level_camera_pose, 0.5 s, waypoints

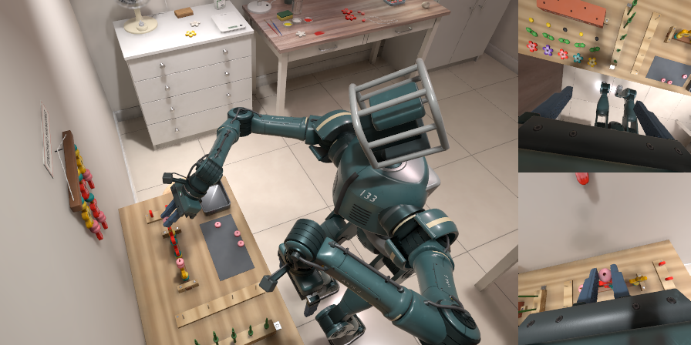R -269 915 600, -65 71 -28, -39 1 92, 22. L 86 797 341, 0 100 0, -41 0 91, 110. Base. Camera 1165, 0 76 65, 100 0 0
R433729400435571472461501592022 L522699335500600500459500591110 B500500500

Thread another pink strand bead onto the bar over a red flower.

R433739400435571472461501592016 L521699335
